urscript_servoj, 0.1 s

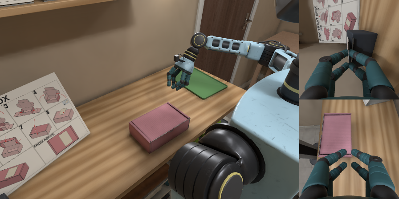R joints 75 52 -74 95 108 -73 38, 505 -132 165, 0 57 -82, 100 0 0, 9, tips 19 -13 131, 19 13 131, -19 13 131, -19 -13 131. L joints -23 15 64 94 100 -54 -74, 345 630 87, 98 13 -18, -17 -3 -98, 0, tips 19 4 131, 19 -7 131, -19 -6 131, -19 5 131. Torso joints 753. Base. Camera -8 420 659, 62 -49 -61, -62 -78 1
servoj([1.3172, 0.9108, -1.2829, 1.6542, 1.8921, -1.2728, 0.6589]) # right
rq_move(234) # right
set_thumb([0.019, -0.013, 0.131]) # right
set_index([0.019, 0.013, 0.131]) # right
set_middle([-0.019, 0.013, 0.131]) # right
set_ring([-0.019, -0.013, 0.131]) # right
servoj([-0.4031, 0.2686, 1.1229, 1.6347, 1.7503, -0.9354, -1.2996]) # left
rq_move(255) # left
set_thumb([0.019, 0.004, 0.131]) # left
set_index([0.019, -0.007, 0.131]) # left
set_middle([-0.019, -0.006, 0.131]) # left
set_ring([-0.019, 0.005, 0.131]) # left
set_torso([0.753])
set_base([0.000, 0.000, 0.0000])

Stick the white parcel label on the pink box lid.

servoj([1.3174, 0.9099, -1.2831, 1.6527, 1.8922, -1.2734, 0.6587]) # right
rq_move(233) # right
servoj([-0.4372, 0.2603, 1.1556, 1.6791, 1.7600, -0.9532, -1.2677]) # left
set_thumb([0.019, -0.011, 0.122]) # left
set_index([0.019, 0.015, 0.117]) # left
set_middle([-0.019, 0.018, 0.117]) # left
set_ring([-0.019, -0.016, 0.118]) # left
set_base([0.000, 0.000, 0.0002])
